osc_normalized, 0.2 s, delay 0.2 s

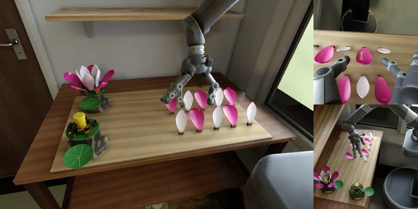R 530 123 119, -46 -1 -89, -8 100 3, 90, tips 0 -58 176, 30 125 157, 0 56 178, -30 125 157. Camera -1 347 488, 81 -10 -57, -11 -99 2

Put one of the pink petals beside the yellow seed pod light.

[0.000, 0.000, 0.000, 0.000, 0.000, 0.000, -0.20, 0.000, 0.000, 0.000, 0.000, 0.000, 0.000, 0.000, 0.000, 0.000, 0.000, 0.000, 0.000]
